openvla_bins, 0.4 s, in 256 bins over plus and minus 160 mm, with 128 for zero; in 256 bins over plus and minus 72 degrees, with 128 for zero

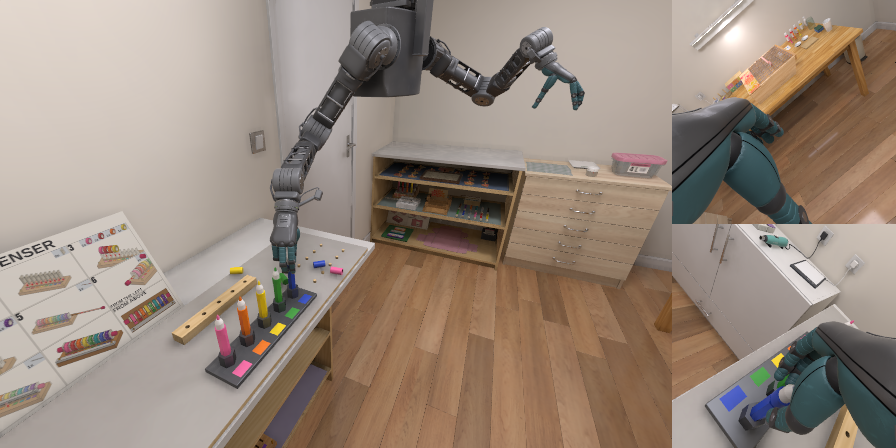R -119 107 806, 1 90 43, -8 43 -90, 31, tips 15 23 125, 24 70 125, 7 69 125, -10 40 66. L 757 -409 1044, 1 90 43, -81 -25 53, 96, tips 15 12 123, 21 -106 124, 4 -106 125, -13 -107 122. Base. Camera 570, -1 -90 -43

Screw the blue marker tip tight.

128 127 128 126 71 101 83 128 128 128 128 128 128 128 128 128 128 128 128 128 128 128 128 128 128 255 128 128 128 128 128 128 128 128 128 128 128 128 128 128 128
